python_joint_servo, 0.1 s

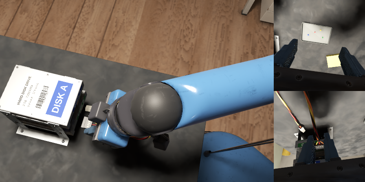R joints -29 9 84 -16 -67 33, 550 -17 84, 50 -1 -87, 2 100 0, 23. L joints -3 21 87 0 -107 3, 556 194 162, 0 0 -100, 0 100 0, 94. Torso joints 807. Camera 455 127 665, 4 -38 -92, -97 -22 5
right.servo_j([-0.509, 0.157, 1.461, -0.279, -1.170, 0.574])
right.gripper.move(0.023)
left.servo_j([-0.046, 0.364, 1.510, 0.000, -1.873, 0.046])
left.gripper.move(0.094)
torso.move(0.807)

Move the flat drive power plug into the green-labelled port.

right.servo_j([-0.505, 0.167, 1.378, -0.286, -1.098, 0.592])
right.gripper.move(0.000)
left.servo_j([-0.046, 0.360, 1.517, 0.000, -1.876, 0.046])
